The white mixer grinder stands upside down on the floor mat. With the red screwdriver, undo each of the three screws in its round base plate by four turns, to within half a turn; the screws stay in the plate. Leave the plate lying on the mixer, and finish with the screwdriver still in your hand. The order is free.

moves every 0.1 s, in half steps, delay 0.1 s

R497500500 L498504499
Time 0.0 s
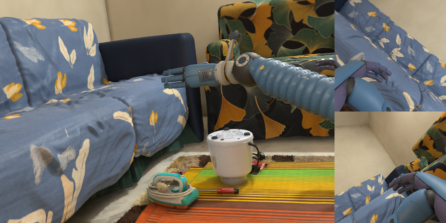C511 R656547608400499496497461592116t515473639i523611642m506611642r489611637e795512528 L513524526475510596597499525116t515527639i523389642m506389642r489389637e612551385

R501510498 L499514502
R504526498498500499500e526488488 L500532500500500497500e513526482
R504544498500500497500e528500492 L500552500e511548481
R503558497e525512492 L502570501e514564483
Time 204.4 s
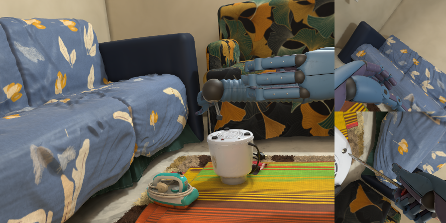C511 R550572637564534569426506567000t560616588i522537558m506535552r489533547e655561575 L536515389454508588589506546050t515491644i523426642m506426642r489425637e677523289

R505504470501578498500e393490419
R500508482500548497500e440496444
R498506493500522497500e487502481
R496506502500506500500
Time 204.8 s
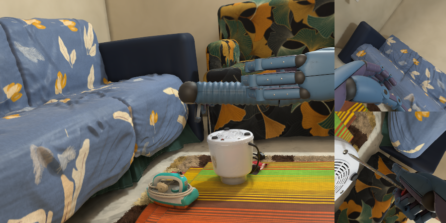C511 R553572629589533531464507593000t560616588i522537558m506535552r489533547e629557558 L536515389454508588589506546050t515491644i523426642m506426642r489425637e678523289

hold
hold
hold
R496508505 L499504502
R496510505
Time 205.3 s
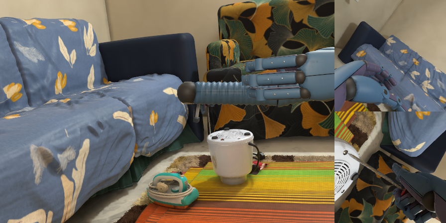C511 R553572628589533531465507594000t560616588i522537558m506535552r489533547e627557557 L536515389454508588589506546050t515491644i523426642m506426642r489425637e678523289

R496514505
R496514505
R496516505
R495514503
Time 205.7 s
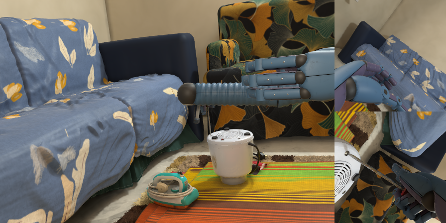C511 R553574629589533530465507594000t560616588i522537558m506535552r489533547e627557557 L536515389454508588589506546050t515491644i523426642m506426642r489425637e678523289

R496516502
R496518505500498500500
R494518510500484500500
R494516516500466497500 L497504503
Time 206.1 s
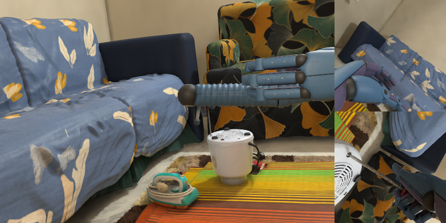C511 R553575629589534531465507593000t560616588i522537558m506535552r488533546e627557557 L536515389454508588589506546050t515491644i523426642m506426642r489425637e678523289

R492516522500446497500
R487516528501432496500
R484514528502424494500
R481514526504424495500e643518570
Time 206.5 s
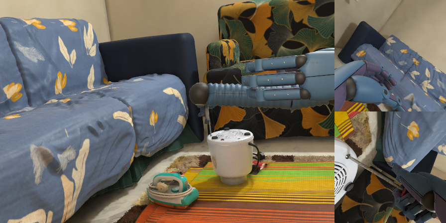C511 R550575634572535559435506576000t560616588i522536558m505535552r488533546e643564560 L536515389454508588589506546050t515491644i523426642m506426642r489425637e678523289

R477514520504424495500e640502580
R474514518504422495500
R471516515504422498500
R470516511504422498500
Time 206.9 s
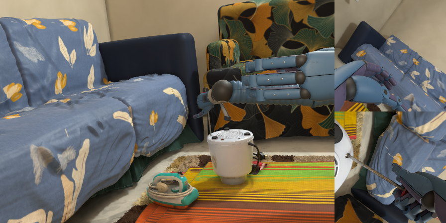C511 R543575640532534588405507531000t560616588i522536558m505535551r488533546e666565573 L536515389454508588589506546050t515491644i523426642m506426642r489425637e678523289

R469516505504422498500
R469516502504424498500
R476516500503434500500
R482514500503448500500
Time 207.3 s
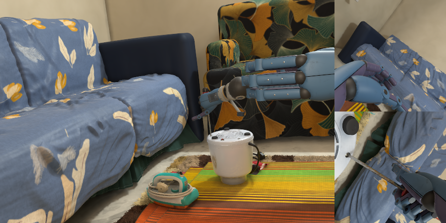C511 R534575642483534592402507479000t560616588i522536557m505535551r488533546e683555591 L536515389454508588589506546050t515491644i523426642m506426642r489425637e677523289

R490500499503470500500
R494486500
R496486502
R497494503502496501500
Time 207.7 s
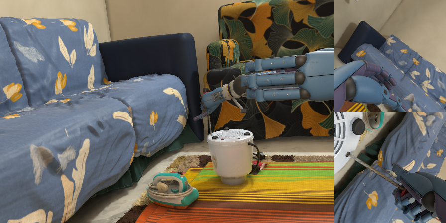C511 R531574641462534586410508457000t560616588i522536558m506535552r489533547e688546602 L536515389454508588589506546050t515491644i523426642m506426642r489425637e677523289

hold
R500506503
R500504503
R500494503499502502500
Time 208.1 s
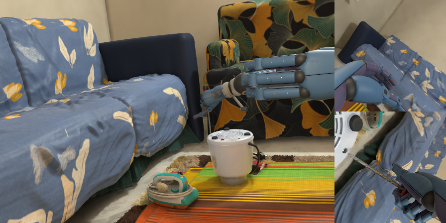C511 R531572641460533586411507456000t560616588i522536558m506535552r489533547e689545603 L536515389454508588589506546050t515491644i523426642m506426642r489425637e677523289

R502482504497504500500
R506464505497514500500e524478521
R510448506498526499500
R512444505500534500500
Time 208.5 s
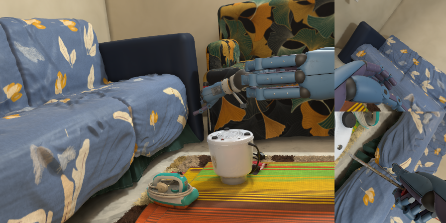C511 R532567642464533587409506460000t560616588i522536558m506535552r489533547e689544604 L536515389454508588589506546050t515491644i523426642m506426642r489425637e678523289

R510448503500534500500
R510462503500528500500
R507474501500522500500
R503490503500514500500
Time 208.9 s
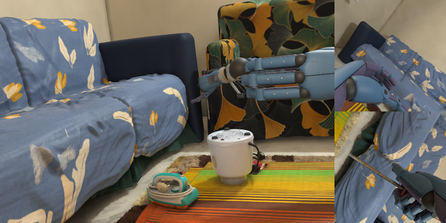C511 R535556642483533593402506480000t560616588i522536558m506535552r489533547e684548600 L536515389454508588589506546050t515491644i523426642m506426642r489425637e677523289

hold
R499504502
hold
hold
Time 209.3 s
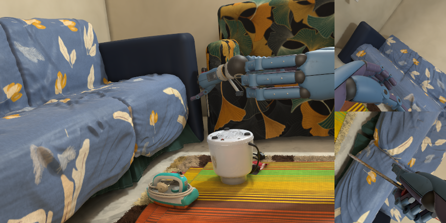C511 R536554642489533594401506486000t560616588i522536558m506535552r489533547e682549598 L536515389454508588589506546050t515491644i523426642m506426642r489425637e678523289

hold
hold
R499504502
hold
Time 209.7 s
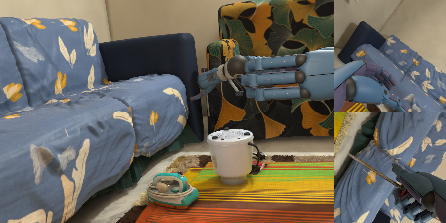C511 R536554642489533594401506486000t560616588i522536558m506535552r489533547e682549598 L536515389454508588589506546050t515491644i523426642m506426642r489425637e678523289

hold
R499506502
hold
hold
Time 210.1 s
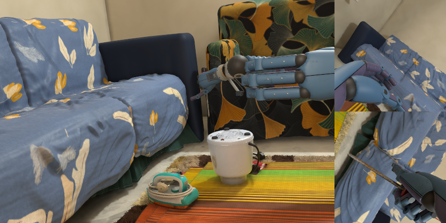C511 R536553642489533594401506486000t560616588i522536558m506535552r489533547e682549598 L536515389454508588589506546050t515491644i523426642m506426642r489425637e678523289

done
